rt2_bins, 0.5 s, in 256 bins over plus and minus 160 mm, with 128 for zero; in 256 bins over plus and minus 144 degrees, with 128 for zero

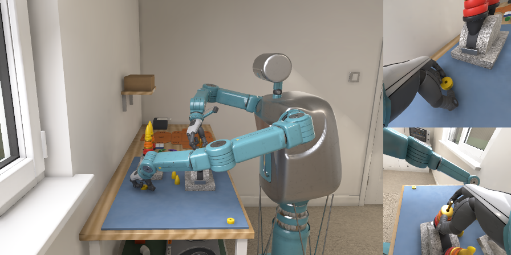R 439 50 183, -33 27 -90, 63 78 0, 17, tips 17 24 107, 17 68 108, 6 44 66. L 683 62 6, -20 -37 -91, -88 48 0, 26, tips 16 -18 106, 16 -75 107, 6 -43 73. Base. Camera 514 1286 573, -3 -97 -23, -100 2 1

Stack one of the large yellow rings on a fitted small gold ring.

0 128 128 128 128 128 128 206 129 126 129 127 133 130 128 128 128 128 128 129 128 128 129 203 129 125 128 129 133 128 128 128 128 128 128 128
